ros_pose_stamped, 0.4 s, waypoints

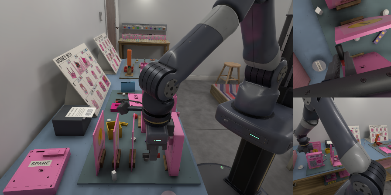R 571 5 89, -5 -9 -99, -49 -86 10, 13. Base. Camera 797 305 443, -49 -75 -44, -84 53 4
pose: {position: {x: 0.5706, y: 0.0046, z: 0.0895}, orientation: {x: 0.965, y: -0.256, z: -0.013, w: 0.049}}
gripper: {position: 0.0129}
base: {forward: 0.0000, left: 0.0000, turn_left: 0.000}

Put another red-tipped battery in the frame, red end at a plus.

pose: {position: {x: 0.5538, y: -0.0167, z: 0.1747}, orientation: {x: 0.984, y: -0.174, z: -0.010, w: 0.047}}
gripper: {position: 0.0080}
base: {forward: -0.0001, left: 0.0000, turn_left: 0.000}
